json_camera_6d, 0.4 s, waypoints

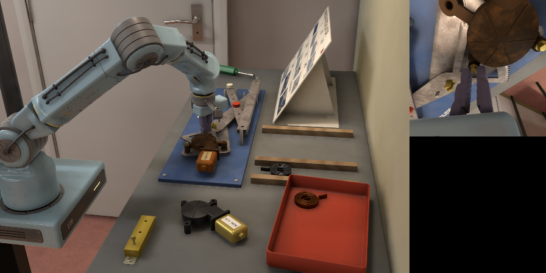R 1 -23 1520, 4 89 46, -78 31 -54, 9. Base. Camera 727, -4 -89 -46
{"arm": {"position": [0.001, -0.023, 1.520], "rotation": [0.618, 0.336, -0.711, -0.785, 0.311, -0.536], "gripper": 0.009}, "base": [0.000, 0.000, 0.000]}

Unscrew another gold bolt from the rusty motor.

{"arm": {"position": [0.002, -0.022, 1.518], "rotation": [0.813, 0.235, -0.532, -0.580, 0.393, -0.713], "gripper": 0.020}, "base": [0.000, 0.000, 0.000]}
